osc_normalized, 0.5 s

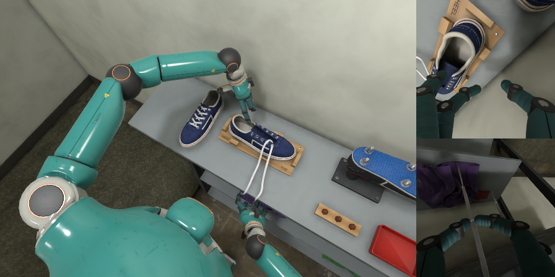R 337 -77 689, 60 41 -69, -29 91 29, 31, tips 0 -33 146, 12 -8 133, -12 37 146. L 606 78 911, 13 -28 -95, 84 53 -4, 59, tips 0 34 145, 12 -70 148, -12 -15 146. Base. Camera 144 -131 1693, 31 31 -90, 54 -84 -10

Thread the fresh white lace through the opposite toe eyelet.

[0.000, 0.000, 0.000, 0.000, 0.000, 0.000, 0.63, 0.000, 0.052, 0.007, 0.000, 0.000, 0.000, 0.000, 0.000, 0.000, 0.000, 0.000, 0.000, 0.000, 0.000, 0.000, 0.05, 0.000, 0.000, 0.000, 0.000, 0.000, 0.000, 0.000, 0.000, 0.000, 0.000, 0.000, 0.000]
